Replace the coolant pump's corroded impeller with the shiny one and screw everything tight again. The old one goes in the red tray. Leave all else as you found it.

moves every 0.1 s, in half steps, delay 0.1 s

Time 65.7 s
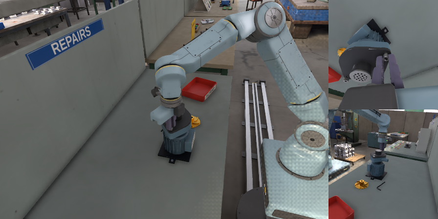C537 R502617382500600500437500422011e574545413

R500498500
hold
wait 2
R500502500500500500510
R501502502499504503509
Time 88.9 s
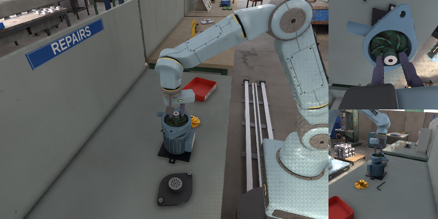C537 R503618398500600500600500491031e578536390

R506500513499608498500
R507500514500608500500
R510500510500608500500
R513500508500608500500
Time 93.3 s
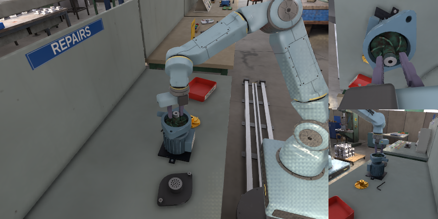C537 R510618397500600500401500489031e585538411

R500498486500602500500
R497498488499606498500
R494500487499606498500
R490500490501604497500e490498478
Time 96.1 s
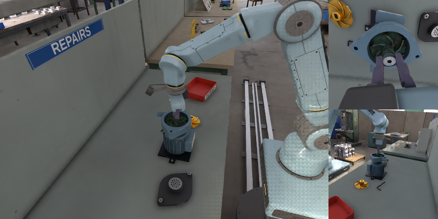C537 R507617400500600500517500402023e579534384

R492500491500390500500
R493500490500392500500
R495500486498390501500
R497500485498388501500
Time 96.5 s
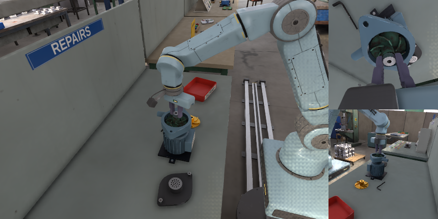C537 R504617399500600500588500453022e579535389

R499500484500386500500
R502500484500386500500
R506500484500388500500
R507500486498388501500e509500523
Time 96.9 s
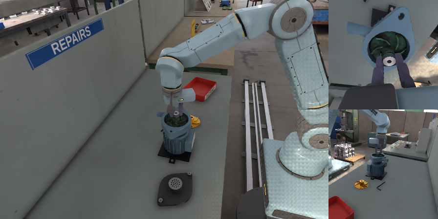C537 R504617397500600501594500535022e579536392

R510500486498388501500e510500525
R511500488500390500500
R513500491500390500500
R513500494500392500500
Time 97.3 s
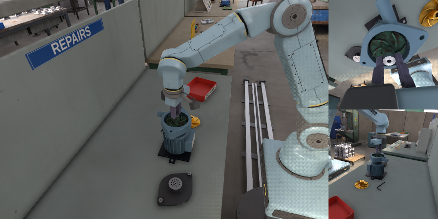C537 R505617395500600501547500588022e580536395

R514500495500392500500
R512500497500390500500
R512500499500392500500
R511500502500392500500
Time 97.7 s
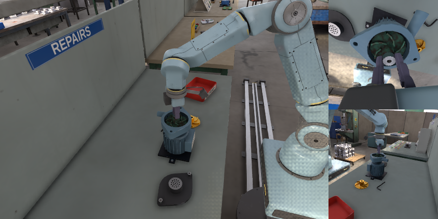C537 R508617395500600501460499591022e583536400

R509500503498392501500e510504532
R508500504498390501500e509506535
R506500505499392503500e507508532
R504500507499392503500e505510533
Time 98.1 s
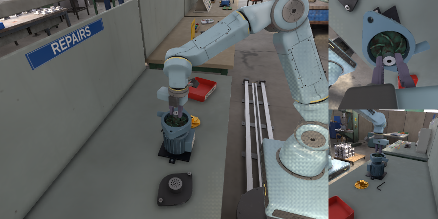C537 R509617396500600500406500535022e584537407

R503500508501390502500
R500500507501390502500
R497500507498396501500
R498500504498434501500
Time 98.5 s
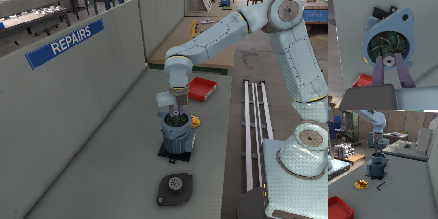C537 R509617398500600500409500458022e584539414

R499500498
hold
hold
R501498497498496501510
R503498498498504501509
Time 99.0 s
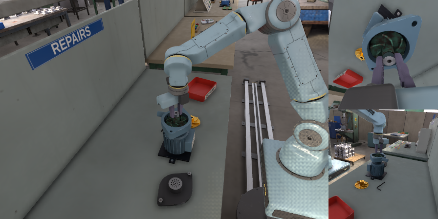C537 R509617399500600500414500449022e584540415

R505498494500542500500
R507500493500582500500
R507500488500600500500
R503498486500604500500e500488471
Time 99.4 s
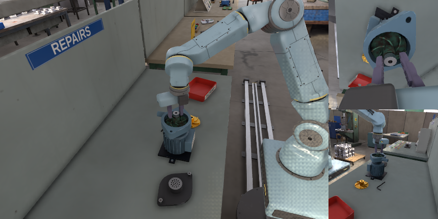C537 R510617397500600500401500488031e585537409

R497498485499606498500
R495500489499604498500
R492500488500602500500
R489500491502602499500
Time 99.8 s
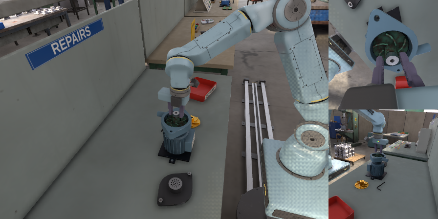C537 R510617394500600500422500562031e584535403

R488500493501604497500
R488500496499604498500
R488500496500606500500
R487500499500606500500e488504486
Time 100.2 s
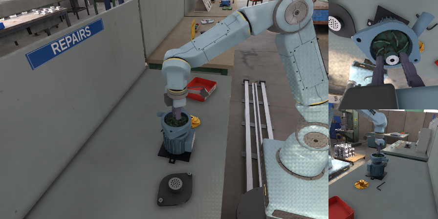C537 R507617393500600500489500599031e582535397

R485500503499608498500
R487500509499608498500
R488500508499608498500
R492500510500610500500
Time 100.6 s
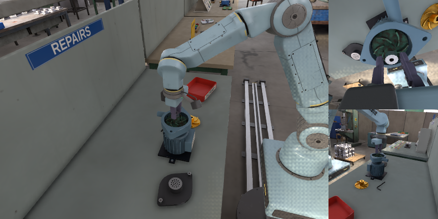C537 R505617394500600500558500582031e580536395

R493500514502608499500
R496500515499610498500
R497500514499610498500
R502500513500610500500
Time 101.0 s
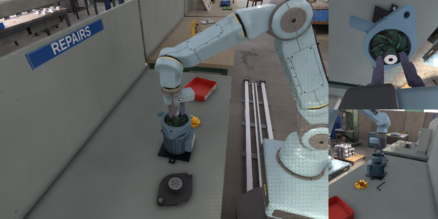C537 R503617397500600500600500502031e578536390

R506500513500608500500e502496489
R509500513500606500500e503496491
R511500512499610498500e504496488
R512500507499608498500
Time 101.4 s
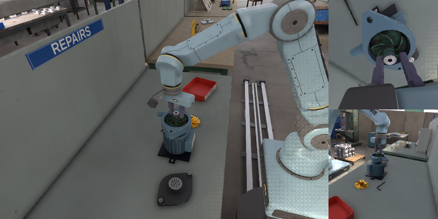C537 R504617400500600500576500435031e578535388

R512500504500606500500
R511500498500592500485
R508500497500550500500
R502500496500500500500
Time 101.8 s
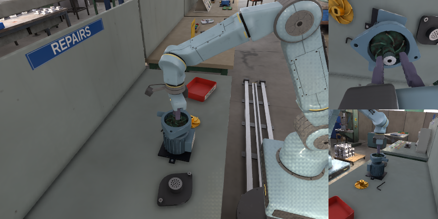C537 R507617400500600500504500400024e580534384

R497500495500448500500
R492500496500408500500
R493500493500392500493
R493500490500390500504
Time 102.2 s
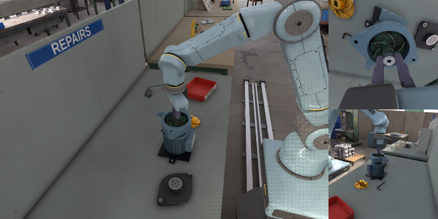C537 R506617400500600500546500411022e579535386

R495500489500392500500
R495500486500392500500
R498500487500390500500e503502522
R502500484498386501500
